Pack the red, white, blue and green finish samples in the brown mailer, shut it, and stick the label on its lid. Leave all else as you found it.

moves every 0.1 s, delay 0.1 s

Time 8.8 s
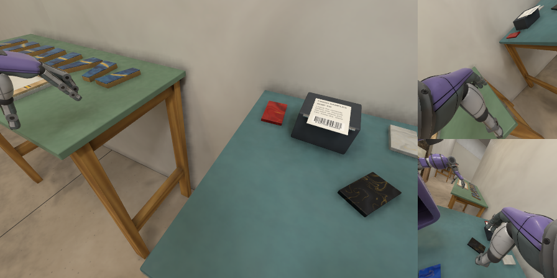C542 R589526264478595520446471579068t515505625i521588626m504588625r488589622e620545191 L418555335501599512435510425096t515512623i521394624m504394625r487393622e386551254 E500542

hold
hold
hold
hold
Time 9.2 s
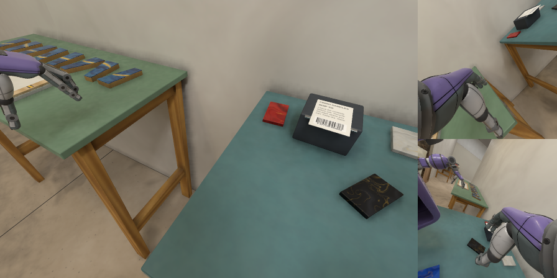C542 R589526264478595520446471579068t515505625i521588626m504588625r488589622e621545192 L418555335501599512435510425096t515512623i521394624m504394625r487393622e386551254 E500542

hold
Re502506509
Re504512518
Re504513520
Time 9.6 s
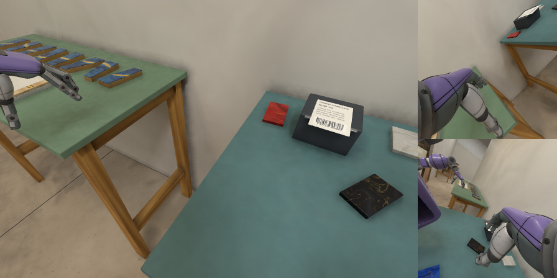C542 R589526264478595520446471579068t515505625i521588626m504588625r488589622e621547193 L418556335501599512435510425096t515512623i521394624m504394625r487393622e386551254 E500542

Re503511519
Re503510520
Re502509518
Re502509518
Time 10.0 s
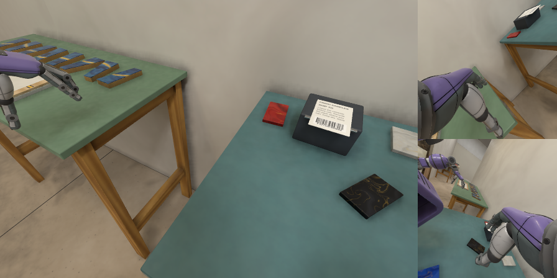C542 R589526264478595520446471579068t515505625i521588626m504588625r488589622e622552202 L418555335501599512435510425096t515512623i521394624m504394625r487393622e386551254 E500542

Re501508518
hold
hold
hold
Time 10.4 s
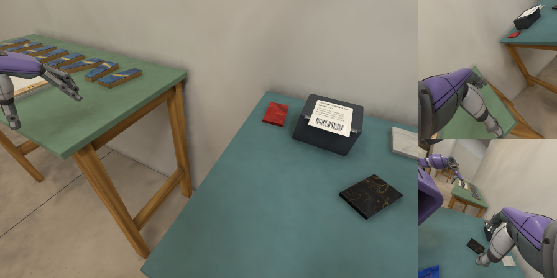C542 R589527264478595520446471579068t515505625i521588626m504588625r488589622e623555208 L418556335501599512435510425096t515512623i521394624m504394625r487393622e386551254 E500542

hold
R495496501
R489491502
R479482504
R470475506
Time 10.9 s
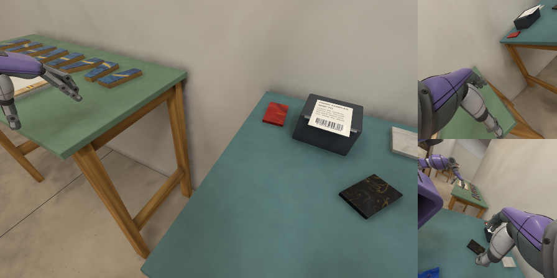C542 R587525265478595520446471579068t515505625i521588626m504588625r488589622e624553209 L418556335501599512435510425096t515512623i521394624m504394625r487393622e386552254 E500542

R462469507
R459467508
R458466509
R459467510
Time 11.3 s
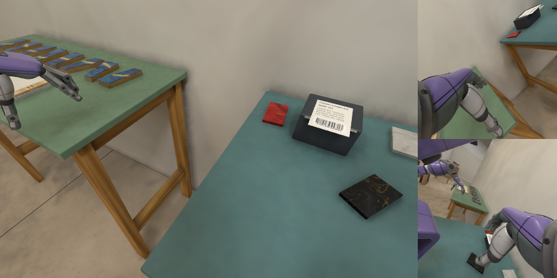C542 R572512267478596520446471579068t515505625i521588626m504588625r488589622e628537217 L418556335501599512435510425096t515512623i521394624m504394625r487393622e386552254 E500542

R458467511
R457467512500499500500
R457468514
R459469516500499500500
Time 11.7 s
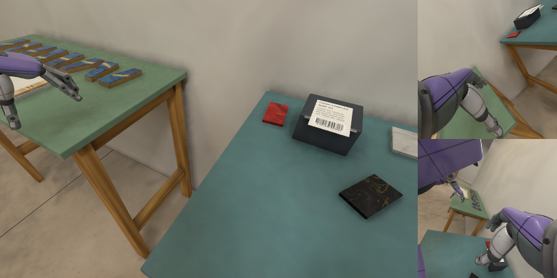C542 R554498272479596520446472579068t515505625i521588626m504588625r488589622e626513228 L418556335501599512435510425096t515512623i521394624m504394625r487393622e386552254 E500542

R459470518e478455525
R458472520500498500500
R459475525500497500500
R461478530500497499500
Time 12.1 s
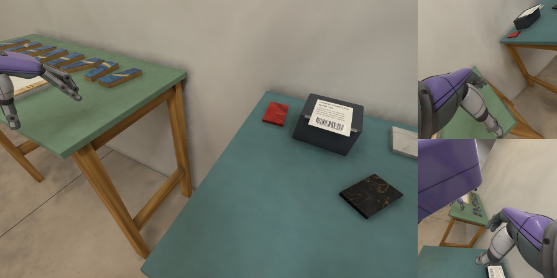C542 R536484279479596518444473578068t515505625i521588626m504588625r488589622e616493238 L418556335501599512435510425096t515512623i521394624m504394625r487393622e386551254 E500542

R466486537500497498500
R473496544500496498500
R487510547499495498500e485500529
R500521547499494498500
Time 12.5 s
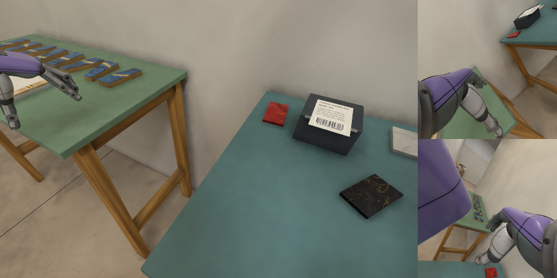C542 R521478295481597516439475575068t515505625i521588626m504588625r488589622e604480249 L418555335501599512435510425096t515512623i521394624m504394625r487393622e386551254 E500542

R509529545499494498500
R514533542499494498500
R515536538499495497500
R515538537499495497500
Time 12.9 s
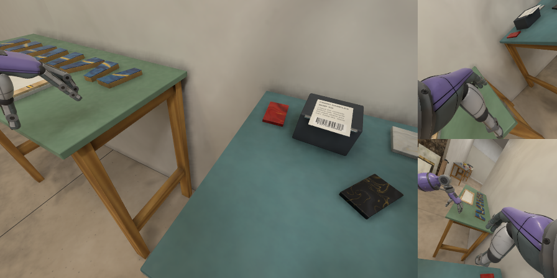C542 R522488312483598513433479571068t515505625i521588626m504588625r488589622e603486259 L418555335501599512435510425096t515512623i521394624m504394625r487393622e386551254 E500542

R515539536499495497500
R516540535499494497500e502523517
R515540533499494497500
R515542532498494497500
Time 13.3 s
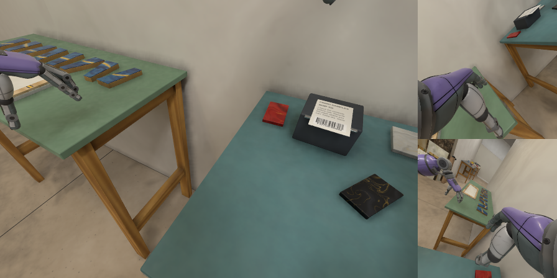C542 R529504328486599510426483566068t515505625i521588626m504588625r488589622e604495266 L418555335501599512435510425096t515512623i521394624m504394625r487393622e386551254 E500542

R514543531498494497500
R514543530499494497500
R514544529499495497500
R514544528499495497500
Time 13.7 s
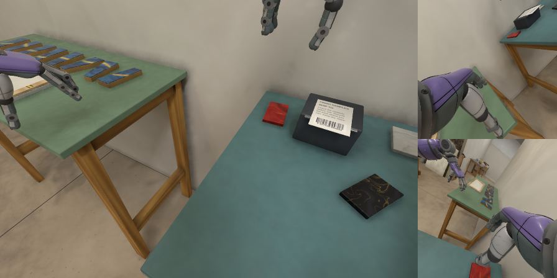C542 R535522341490599506420488558068t515505625i521588626m504588625r488589622e603503272 L418555335501599512435510425096t515512623i521394624m504394625r487393622e386551254 E500542

R513545528499494497500
R513545527499494497500
R514547526499494497500
R514546525499494497500
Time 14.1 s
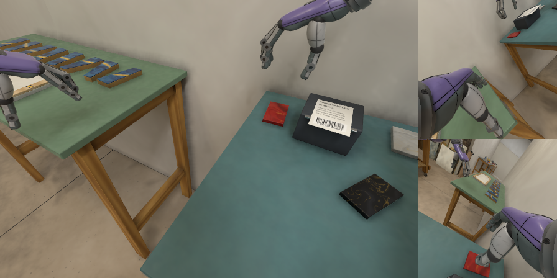C542 R542544355494600503414494550068t515505625i521588626m504588625r488589622e599511279 L418555335501599512435510425096t515512623i521394624m504394625r487393622e386551254 E500542

R512543523499494497500
R510538520499495497500
R508528514499497497500
R505516509500498498500
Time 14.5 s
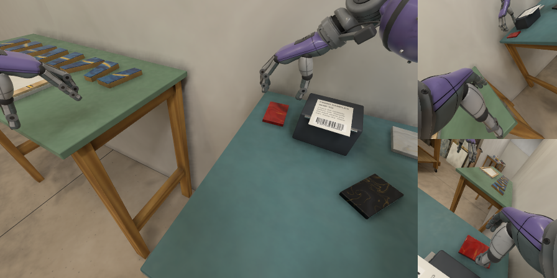C542 R547561364498600500410498544068t515505625i521588626m504588625r488589622e591520287 L418555335501599512435510425096t515512623i521394624m504394625r487393622e386551254 E500542

R502508504
hold
hold
hold
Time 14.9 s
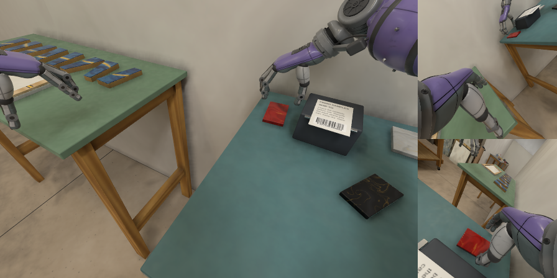C542 R549567367500600500409500541068t515505625i521588626m504588625r488589622e588522289 L418555335501599512435510425096t515512623i521394624m504394625r487393622e386551254 E500542

R499506499
R497513498500501500500
R497520498
R498523498
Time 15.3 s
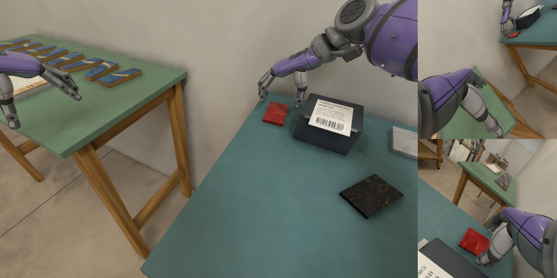C542 R548571366500600500409500542068t515505625i521588626m504588625r488589622e589523288 L418555335501599512435510425096t515512623i521394624m504394625r487393622e386551254 E500542

R499520499
R500514500e501510499
R500507500
hold
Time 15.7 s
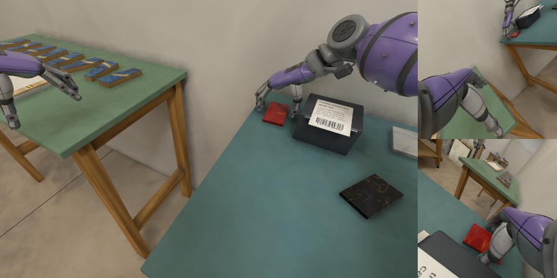C542 R547578366500600500409499542068t515505625i521588626m504588625r488589622e590527288 L418555335501599512435510425096t515512623i521394624m504394625r487393622e386551254 E500542

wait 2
R500503500
Rt500502500i500498500m500497501r500497500
Rt500507500i500493500m500492501r500492500
Rt500511500i500489500m500488500r500488500
Rt500511500i500489500m500488500r500489500
Rt500510500i500495500m500495500r500495500
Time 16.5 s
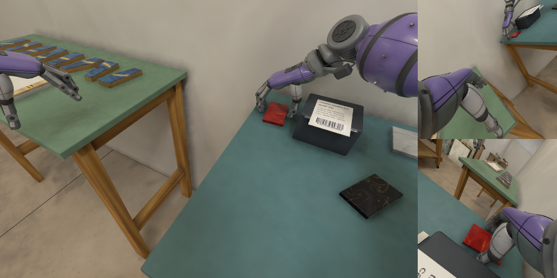C542 R547578366500600501409499542058t515509625i521582626m504583626r488582622e590528288 L418556335501599512435510425096t515512623i521394624m504394625r487393622e386551254 E500542

Rt500499500i500499500r500495500
Rt500507499i500496499m500499499r500499500
Rt501515498i500492499m500496499r500498499
R501503500t501521497i500489498m500495499r500497499
hold
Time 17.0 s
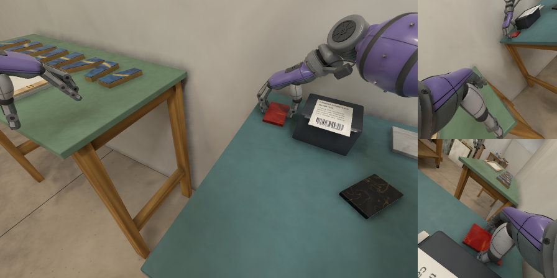C542 R547578366500600500409500542053t515510625i521578625m504578625r487577622e590528288 L418555335501599512435510425096t515512623i521394624m504394625r487393622e386551254 E500542

Rt500522497i500487498m500492499r500497500
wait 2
R500496500 L497496499501500500500t500495501i500505501m500506500r500506500
R500488499 L494491498502500500500t500489501i500511501m500511500r500511500
R499477498500501500500 L489484496504499500500t500489501i500512501m500512500r500512500
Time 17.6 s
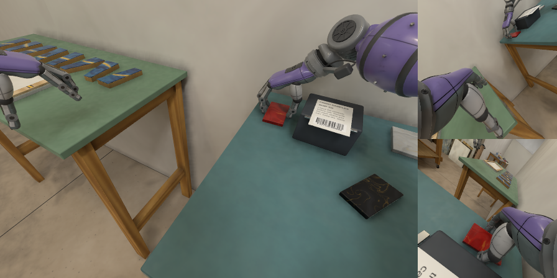C542 R547578366500600500409500542050t515512624i521577625m504577625r487577622e590527288 L418555335501599512435510425096t515512623i521394624m504394625r487393622e386551254 E500542

R499469495500503500500 L485479494505499500500t500488500i500511500m500512500r500512500
R497462488501507501500 L486481494504499500500t500494501i500502500m500502500r500506500
R495458480501511502500 L492488497503500500500t500480500i500510500m500505500r500505500
R494454475501514502500 L496494499t500498500i500502500r500502500
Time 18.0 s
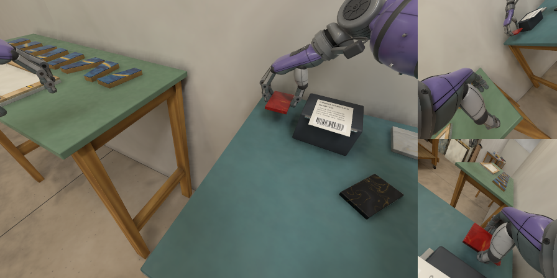C542 R547565364499600501412499547050t515512624i521577625m504577626r487576622e593521285 L413547333501598518436515425073t515497625i521409626m504409625r488409622e384548251 E500542

R494451474501514502500 Lt500488499i500507500m500505500
R496450474501513503500 Lt500507499i500498500m500501500
R499451475501513503500e515482478
R502450475501512502500
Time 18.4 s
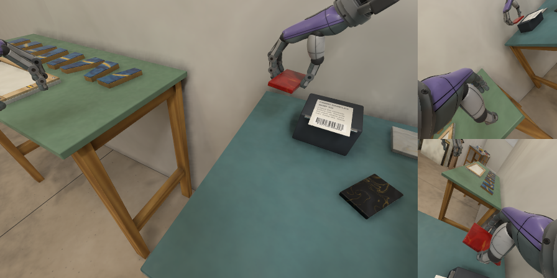C542 R544545353497600503423495564050t515512624i521577625m504577626r487576622e603510275 L412546333501598520435516425058t515487625i521415626m504412625r488411622e383548251 E500542

R503449475501511502500
R504450476501511502500
R506449475500511502500
R507450475500511501500
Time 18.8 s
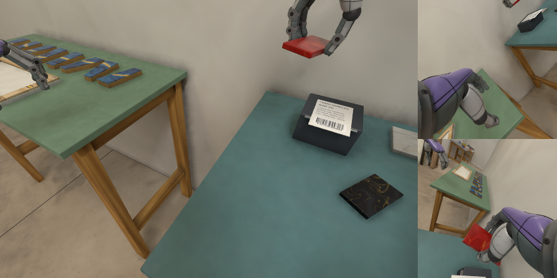C542 R546523342494600507436491576050t515512624i521577625m504577626r487576622e607501266 L412546333501598520435516425067t515494624i521412626m504412625r488411622e383548251 E500542

R506449475501511501500
R506453477501510502500e499484487
R506459479501509502500e498487490
R505471485500507501500 L500500500
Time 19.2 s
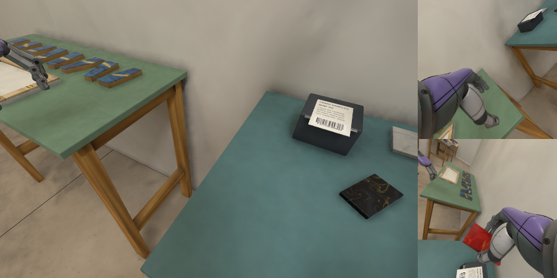C542 R548502332493599509449489585050t515512624i521577625m504577626r487576622e608493259 L412546333501598520435516425067t515494624i521412626m504412625r488411622e383548251 E500542

R503481491500504500500
R501492496500502500500
R500497499
hold
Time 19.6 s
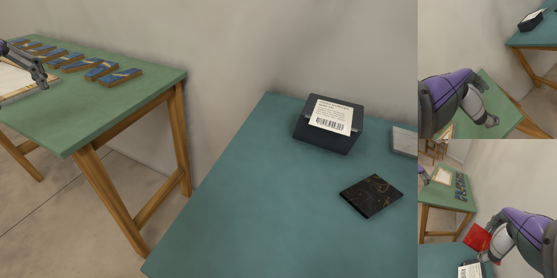C542 R550492327493599510455488589050t515512624i521577625m504577626r487576622e607490256 L412546333501598520435516425067t515494624i521412626m504412625r488411622e383548251 E500542

hold
hold
B500500496
B499500489
B499500480
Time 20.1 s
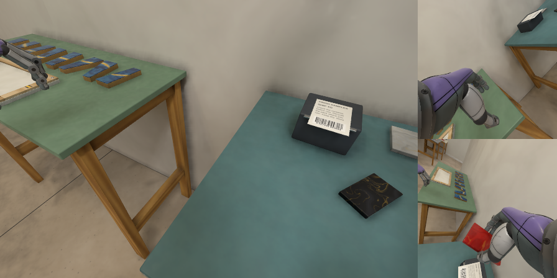C542 R550492327493599510456488589050t515512624i521577625m504577626r487576622e606489257 L412546333501598520435516425067t515494624i521412626m504412625r488411622e383548250 E500542

B499500472
B499500464
B499500457
B498500450
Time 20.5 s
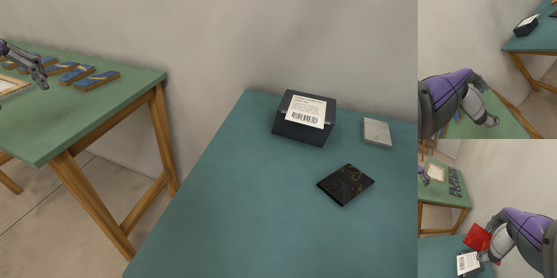C542 R550492327493599510456488589050t515512624i521577625m504577626r487576622e606489258 L412546333501598520435516425067t515494624i521412626m504412625r488411622e382548249 E500542

B498500444
B498500438
B498500434
B498500428
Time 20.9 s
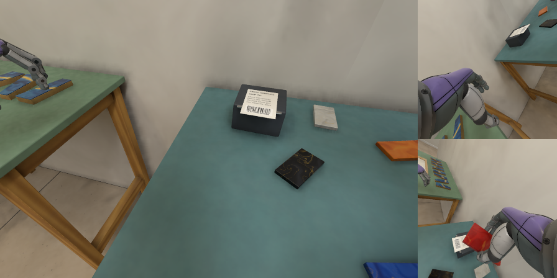C542 R550492327493599510456488589050t515512624i521577625m504577626r487576622e605489259 L412546333501598520435516425067t515494624i521412626m504412625r488411622e382548248 E500542

B498499424
R500500500 B497499421
Rt499522497m501492498r501497499 B497500420
B497500416
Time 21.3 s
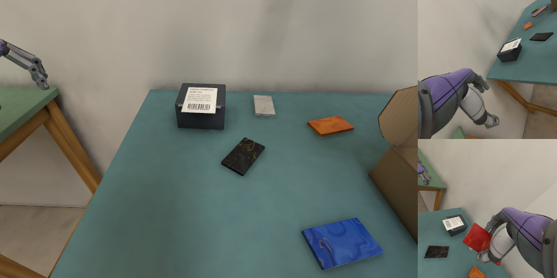C542 R550492327492599510456488589050t515512624i521577625m504577626r487576622e607489256 L412546333501598520435515425067t515494624i521412626m504412625r488411622e383548251 E500542

B498500417
B498500418
B497500418
B497500420
